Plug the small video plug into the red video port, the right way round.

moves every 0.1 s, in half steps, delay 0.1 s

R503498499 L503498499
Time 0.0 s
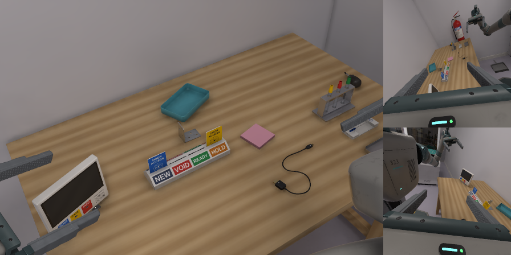C543 R578655395411536472469495595128e678702394 L442633360563533571566527430128e402691285

B498496500
B495487500
B490474500
B484461500
L512494496 B480451500
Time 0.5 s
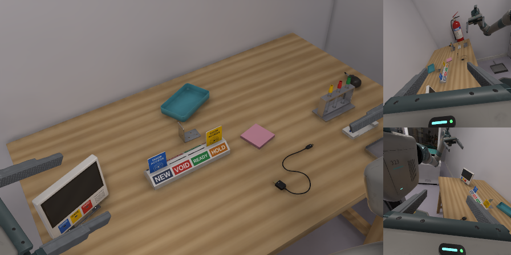C543 R582654394411537472469495595128e684702393 L447634360563532571566527429128e407691284

B478446499
R501500498 B477443499
B477444500
B479448500
B482456500
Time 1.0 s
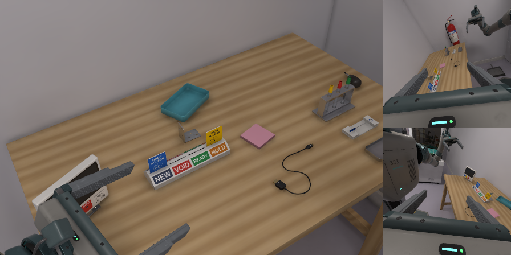C543 R617655386411536472469495595128e714702386 L481633352563533571565527429128e438691277

B486465500
B491477500
hold
hold
hold
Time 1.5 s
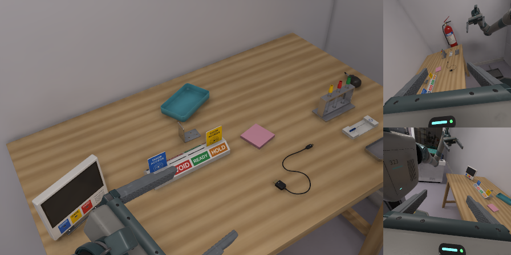C543 R631655383411536473469495595128e731702382 L496633349562533571565528430128e454691274

hold
hold
hold
hold
hold
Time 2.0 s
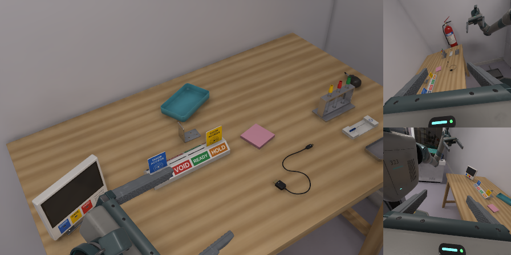C543 R630655383411536473469495595128e730702382 L495633349563533571565527429128e454691274

L508502513501506496460
L517506531501512492460
L530512556501520485460
L538516576500524481460
L550520592499526477461
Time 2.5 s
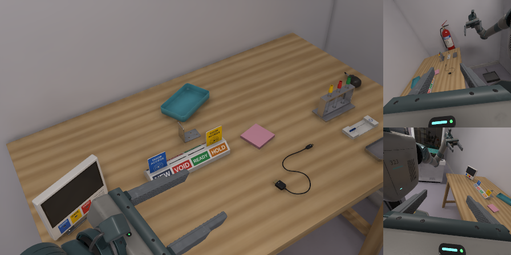C543 R630655383411536473469495595128e730702382 L498635355570529565561524424067e454691275

L559524602497526476500
L565526608497524476500
L570528607496520475500e482464536
L570528605494514475500e481460538
L569530603489510475500
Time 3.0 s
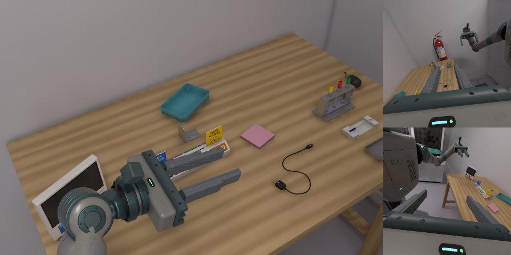C543 R630655383411536473469495595128e730702382 L511640378585517549548511413044e451687281

L568530600487504477500
L567532598484500480500
L566536600482496479500
L565538604478492478500
L565542610476486477500
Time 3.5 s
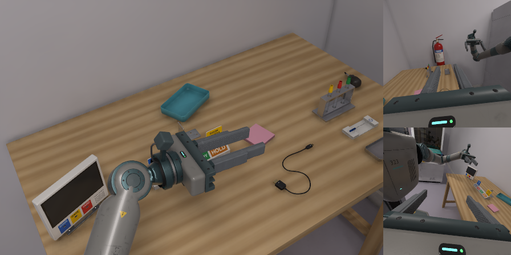C543 R630655383411536473469495595128e730702382 L525648400589508545546493411044e448679293

L562544613473482479500
L560548612471478480500
L557550614471476480500
L556554611475478486500
L557560607480480491500
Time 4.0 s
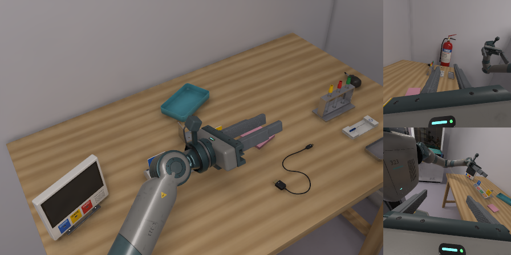C543 R630655383411536473469495595128e730702382 L538659425583505555554468422044e452685312

L564566599484488503500
L571574591487494513500
L577580580491502527500
L578588570494508536500
L577596561499516548500
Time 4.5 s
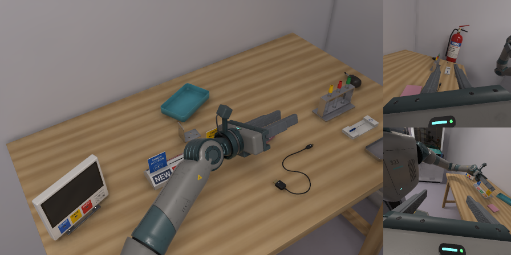C543 R630655383411536473469495595128e731702382 L553675445580516558560464428044e459688332

L575604554501520555500
L563602544502524558500
L548594535502524558500
L530576525502522551500
L515558518503518543500
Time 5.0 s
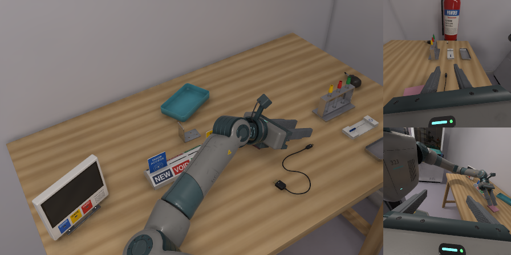C543 R630655383411536473469495595128e731702382 L566695455577543547557486419044e470686353

L507540511503512530500
L502524507501508522500
L499514504500504513500
hold
hold
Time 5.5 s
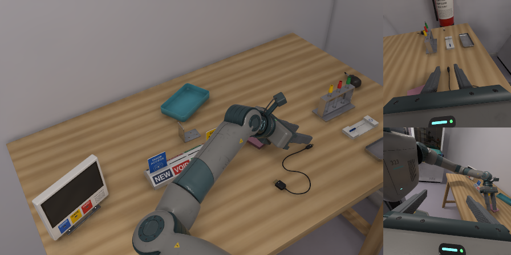C543 R630655383411536473469495595128e731702382 L568704458569560541551499414044e475682361

hold
hold
hold
L501496496
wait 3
L512516502502498501486
L524536510502496501500
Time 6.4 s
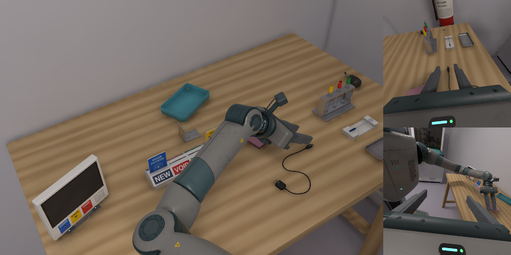C543 R630655383411536473469495595128e731702382 L568704458569560540551500414044e476682362

L535554516500496500500
L534558518500496500500
L529552514500496500500
L520542509
L513528504
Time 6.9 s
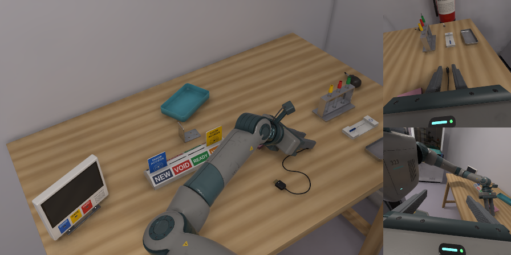C543 R630655383411536473469495595128e731702382 L574714461568560542553500415030e480687364

L508520503
L504514501
L502508501
hold
hold
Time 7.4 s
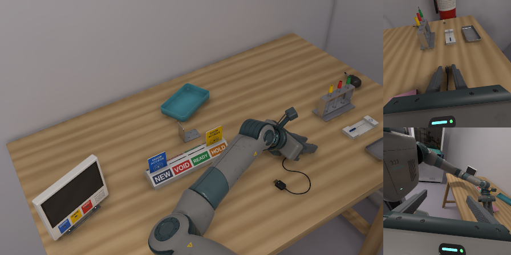C543 R630655383411536473469495595128e731702382 L576719463567560543553500415030e482689364

hold
L499498497
hold
hold
hold
L501500498
L501502498
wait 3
L501502498500500500470
L501500498
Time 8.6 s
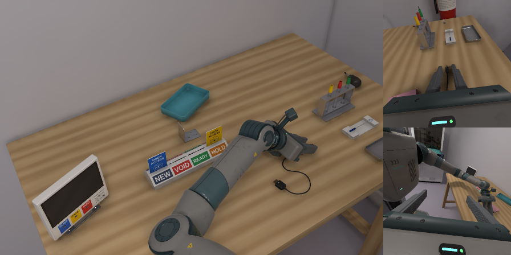C543 R630655383411536473469495595128e731702382 L576720462568560543553500415025e482690364

hold
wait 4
L501482496
L498462493
L485434482500494500500
L463422471500486500500
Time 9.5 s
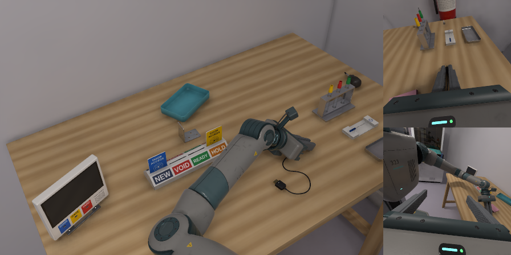C543 R630655383411536473469495595128e731702382 L576717462568560543554500416010e482689365

L435436460500474500500
L410460453500462500500
L391484447500456500500
L383494446501454498500
L379496445501454498500
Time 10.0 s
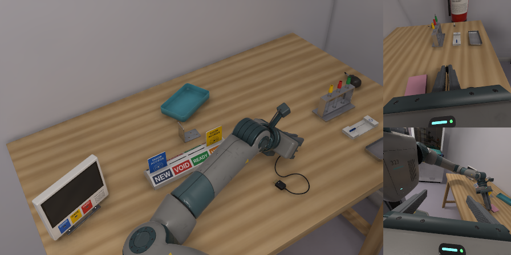C543 R630655383411536473469495595128e731702382 L565707456559560554567500426010e469683353

L379498445500454500500
L377500445500454500500
L377500445500454500500e453484407
L377500445500454500500e457478408
L377500445500454500500
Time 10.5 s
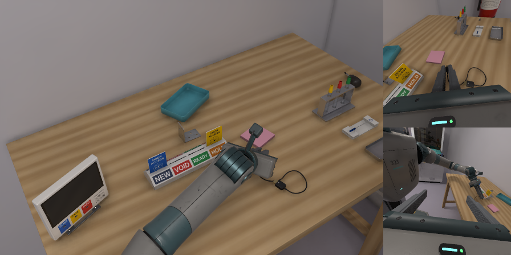C543 R630655383411536473469495595128e731702382 L535706443535560572590500457010e456682332

L377500445499454502500
L378500443499454502500
L378498443499454502500
L378498443500452500500
L377500445500452500500e480458434
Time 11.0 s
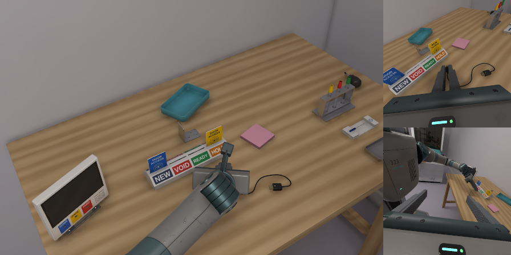C543 R630655383411536473469495595128e731702382 L508707431508560580599500490010e449676312

L377500445500452500500e483460437
L378498443499454502500e485456442
L378500441499454502500
L376498442499452502500
L376498442500452500500
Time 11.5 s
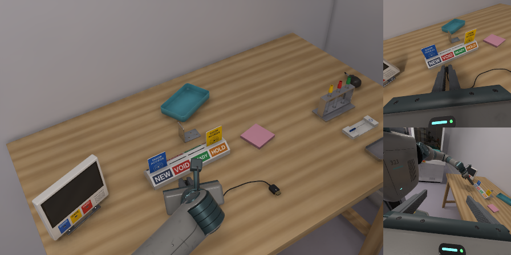C543 R630655383411536473469495595128e730702382 L484707421483560578598500521010e445666298

L376498442500452500500
L378500441500452500500
L378500441499454502500
L378500441499454502500
L378500447499452502500
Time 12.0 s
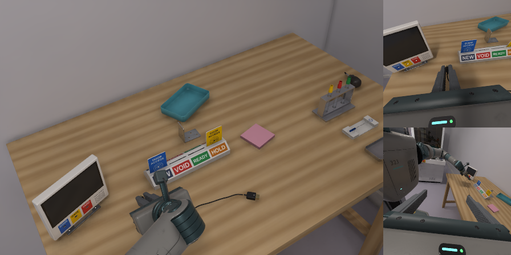C543 R630655383411536473469495595128e730702382 L455707407455560566582499557010e444657289

L380500454500454500500
L396504472500466500500
L411506489499480502500
L435506504
L455504508
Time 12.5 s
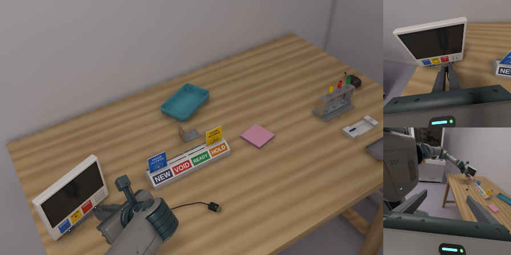C543 R630655383411536473469495595128e730702382 L430708399438560551563500577010e444654286

L476502509
L488500504
hold
hold
hold
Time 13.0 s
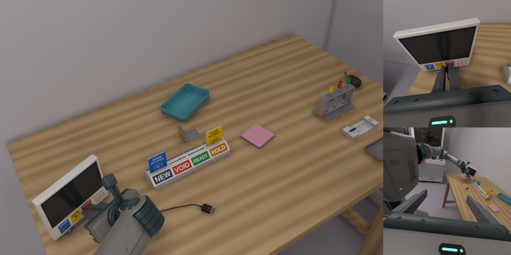C543 R630655383411536473469495595128e730702382 L424709401437560550562500578010e444655286

hold
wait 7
L506498500
L512498502503500499500
L515500505
L515500507
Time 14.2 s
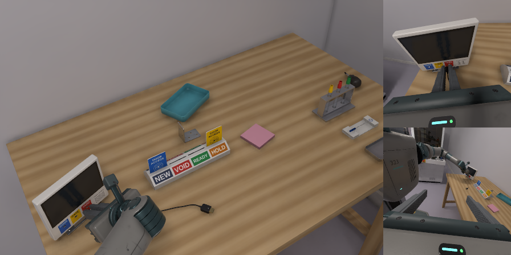C543 R630655383411536473469495595128e730702382 L425710401438560550562500578010e444655287

hold
L505498504
hold
hold
hold
hold
